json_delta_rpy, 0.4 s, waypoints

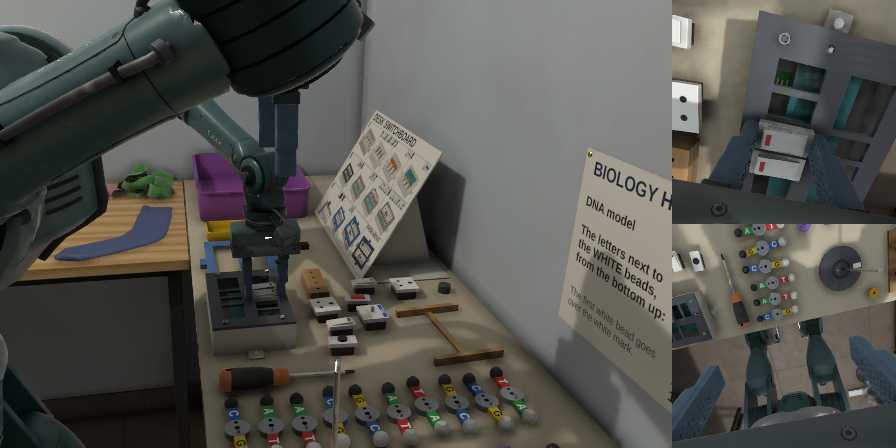R 349 -50 389, 0 0 -100, 0 -100 0, 110. L 380 260 64, 0 0 -100, -100 0 0, 45. Base. Camera 244 -726 562, 24 91 -35, 97 -24 4

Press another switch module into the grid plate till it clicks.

{"right": {"position": {"x": -0.4, "y": -0.3, "z": -0.3}}, "left": {"position": {"x": -0.1, "y": -0.6, "z": 2.2}, "grip": 0.54}, "base": {"forward": -0.1, "left": 0.0, "turn_left": 0.0}}
